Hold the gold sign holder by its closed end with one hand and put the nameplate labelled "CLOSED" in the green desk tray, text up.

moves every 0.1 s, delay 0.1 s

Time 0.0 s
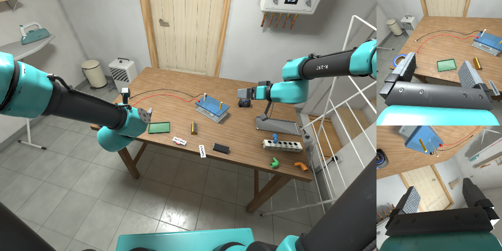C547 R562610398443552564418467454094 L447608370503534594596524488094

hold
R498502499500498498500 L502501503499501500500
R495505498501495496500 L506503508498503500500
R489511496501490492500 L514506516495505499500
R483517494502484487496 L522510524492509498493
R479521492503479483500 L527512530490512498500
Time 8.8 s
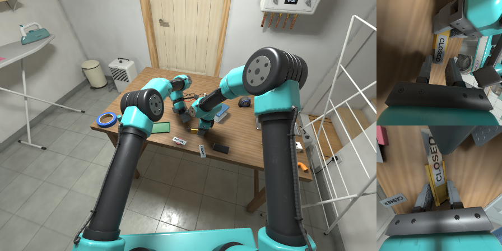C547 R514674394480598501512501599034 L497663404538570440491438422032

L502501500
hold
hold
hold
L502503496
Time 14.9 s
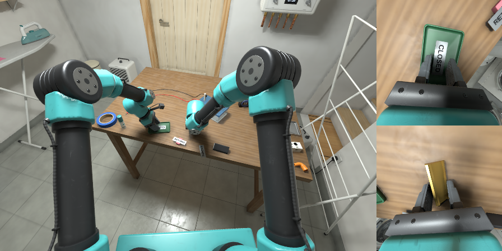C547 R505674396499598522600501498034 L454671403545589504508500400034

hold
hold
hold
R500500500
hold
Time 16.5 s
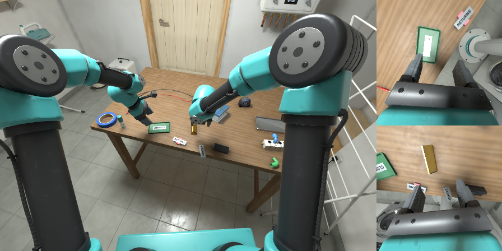C547 R513646385498597522600502498070 L449643391545589504508500400070

R514489480 L491489479
R509495488 L494495487
R504499494 L498498493
hold
R500500500
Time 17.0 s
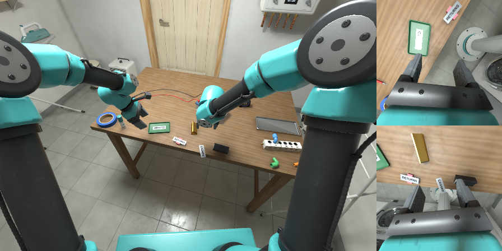C547 R518642377498598522600502498070 L445639382545589504508500400070

hold
hold
hold
hold
hold
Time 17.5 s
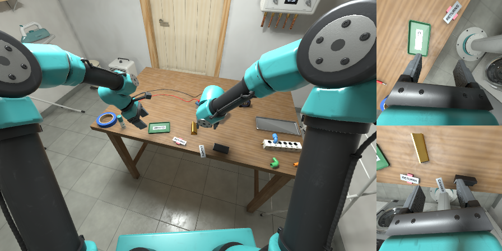C547 R518642377498598522600502498070 L445639382545589504508500400070

hold
hold
hold
hold
hold
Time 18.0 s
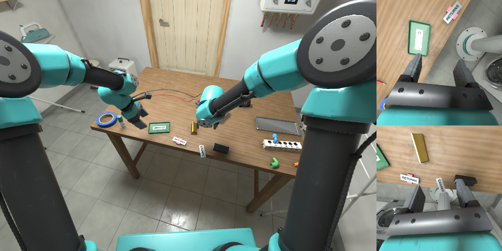C547 R518642377498598522600502498070 L445639382545589504508500400070

done
